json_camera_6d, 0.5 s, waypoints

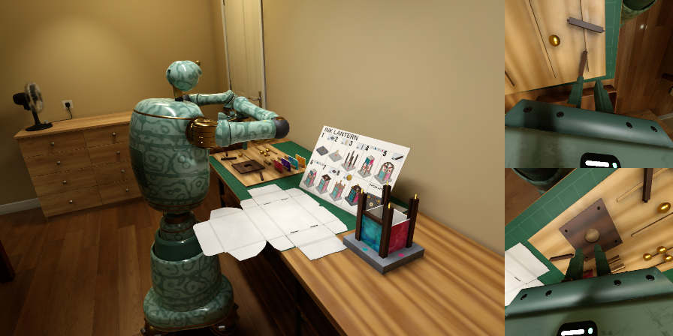R -38 -111 1622, 6 92 38, -9 -38 92, 21. L -154 -197 1849, -13 95 29, -99 -9 -13, 21. Base. Camera 660, -6 -92 -39
{"right": {"position": [-0.038, -0.111, 1.622], "rotation": [-0.994, 0.089, -0.066, -0.095, -0.377, 0.921], "gripper": 0.021}, "left": {"position": [-0.154, -0.197, 1.849], "rotation": [0.101, 0.308, -0.946, -0.987, -0.091, -0.135], "gripper": 0.021}, "base": [0.000, 0.000, 0.000]}

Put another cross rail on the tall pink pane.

{"right": {"position": [-0.038, -0.111, 1.622], "rotation": [-0.994, 0.089, -0.066, -0.095, -0.377, 0.921], "gripper": 0.021}, "left": {"position": [-0.149, -0.101, 1.885], "rotation": [0.109, 0.308, -0.945, -0.986, -0.085, -0.141], "gripper": 0.021}, "base": [0.000, 0.000, 0.000]}
